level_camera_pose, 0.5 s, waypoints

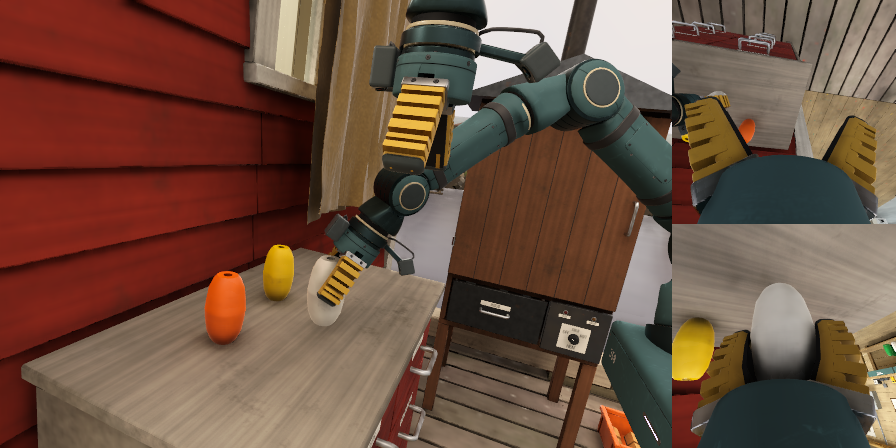R 14 234 613, -49 87 -6, 11 -1 -99, 56. L 81 19 380, 0 100 0, -39 0 -92, 87. Camera 335, 3 21 98, 99 -13 0
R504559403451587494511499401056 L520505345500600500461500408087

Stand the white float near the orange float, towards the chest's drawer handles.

R503565390451587494512499401045
